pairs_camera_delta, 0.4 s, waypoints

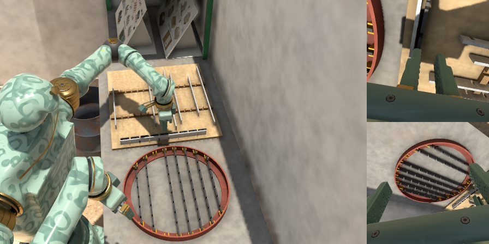R -186 213 971, 11 48 87, -80 -48 36, 110. L -79 17 1491, -3 68 73, -18 -73 66, 20. Base. Camera 1176, 3 -68 -74

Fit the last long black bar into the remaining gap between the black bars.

R: position x=+0 y=+0 z=+0 | L: position x=+0 y=+4 z=+4 rotation rx=+0.3 ry=+0.1 rz=+0.1 | base forward=+0 left=+0 turn_left=+0.0
